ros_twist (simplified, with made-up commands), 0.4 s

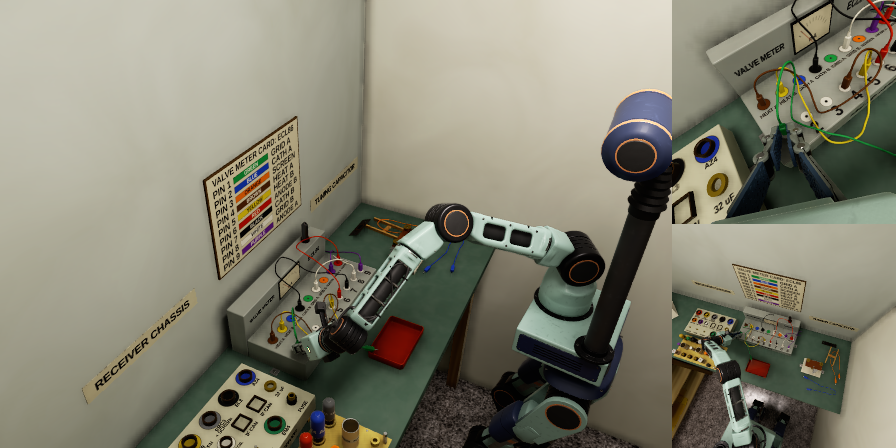R 578 438 100, 67 -21 -71, -31 -95 -1, 11. Base. Camera -104 1265 1226, 47 -68 -56, -83 -56 0

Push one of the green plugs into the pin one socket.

twist: {linear: {x: 0.000, y: 0.000, z: 0.002}, angular: {x: 0.00, y: 0.00, z: 0.00}}
gripper: {position: 0.022}
cmd_vel: {linear: {x: 0.000, y: 0.000}, angular: {z: 0.000}}
